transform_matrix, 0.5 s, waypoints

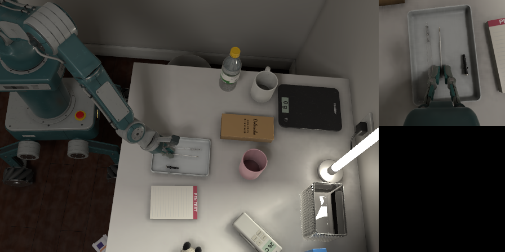R 516 -352 18, 57 -10 -82, -16 -99 0, 8. Base. Camera 526 -779 1239, 4 39 -92, 100 -4 3
matrix: 0.806 -0.160 0.570 0.516 -0.128 -0.987 -0.096 -0.352 0.578 0.004 -0.816 0.018; gripper: 0.008
base: 0.000 0.000 0.000

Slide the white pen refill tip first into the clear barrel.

matrix: 0.806 -0.160 0.570 0.516 -0.128 -0.987 -0.096 -0.352 0.578 0.005 -0.816 0.015; gripper: 0.003
